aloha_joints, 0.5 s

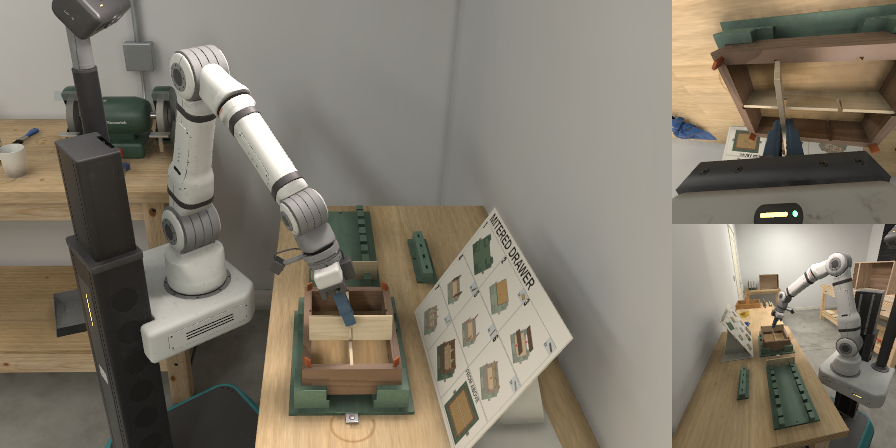R joints 87 10 115 17 34 -64, 124 -513 972, 18 -37 -91, 59 78 -19, 5. Torso joints 400. Camera -509 -1266 1717, 55 68 -48, 78 -62 1
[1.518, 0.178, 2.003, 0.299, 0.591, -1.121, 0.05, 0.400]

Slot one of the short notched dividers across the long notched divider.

[1.574, 0.253, 1.911, 0.408, 0.764, -1.196, 0.00, 0.400]
